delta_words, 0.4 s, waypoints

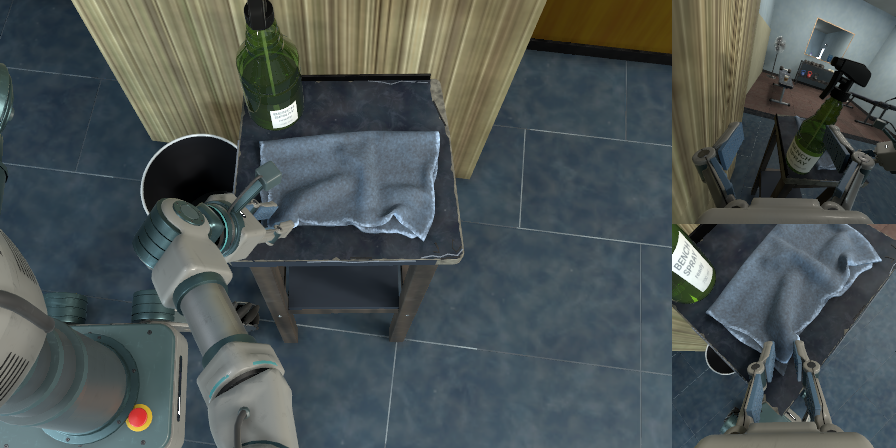R -94 925 326, 43 82 38, 66 0 -75, 23. L -189 759 636, 98 7 -18, -15 -27 -95, 96. Camera 1717, -1 95 33, 100 1 0

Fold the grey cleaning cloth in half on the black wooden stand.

R right 0 close 12 L tipaway 0
